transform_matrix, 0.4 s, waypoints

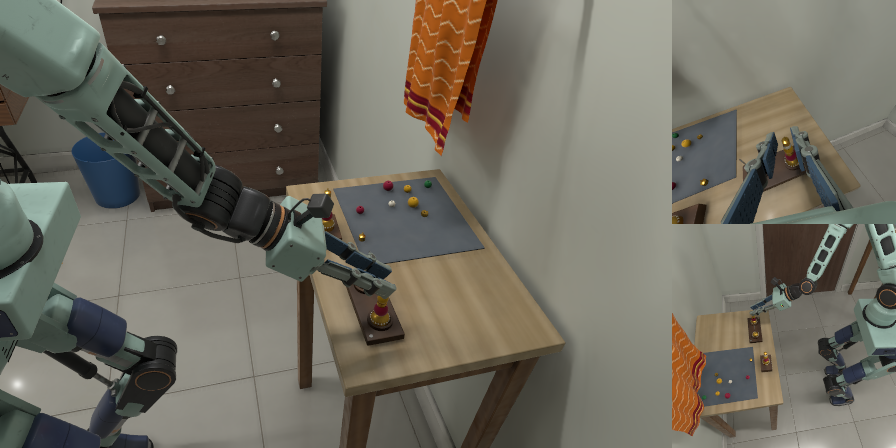R 596 -73 117, 82 -4 -56, -4 -100 1, 26. Base. Camera 441 -561 653, 13 75 -65, 99 -13 5
matrix: 0.564 -0.037 0.825 0.596 -0.009 -0.999 -0.039 -0.073 0.826 0.014 -0.564 0.117; gripper: 0.026
base: 0.000 0.000 0.000

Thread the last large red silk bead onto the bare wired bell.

matrix: 0.563 -0.011 0.826 0.586 0.005 -1.000 -0.017 -0.025 0.826 0.014 -0.563 0.137; gripper: 0.037
